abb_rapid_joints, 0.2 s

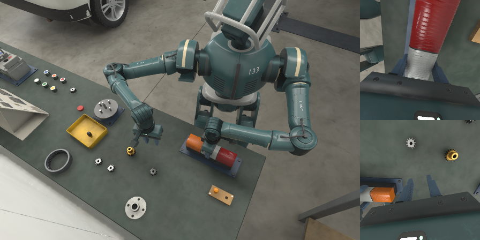R joints 80 73 -72 119 -88 99 -131, 380 -318 145, 1 0 -100, -4 -100 0, 35. L joints 84 5 -93 102 -96 88 -11, 340 -61 64, -1 0 -100, 95 -31 -1, 57. Torso joints 403. Base. Camera 767 -64 975, -52 -16 -84, -19 98 -6
T_ROB_R: MoveAbsJ [80.5,72.7,-72.1,119.4,-88.4,98.8,-131.0], vmax, fine, tool0;
T_ROB_R: g_MoveTo 34.9;
T_ROB_L: MoveAbsJ [84.1,5.4,-92.8,102.3,-96.2,88.1,-10.9], vmax, fine, tool0;
T_ROB_L: g_MoveTo 57.5;
Set_torso [402.7];
Set_base [0.0,0.0,0.0];

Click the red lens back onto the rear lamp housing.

T_ROB_L: g_MoveTo 78.5;
Set_base [-0.1,0.0,0.0];
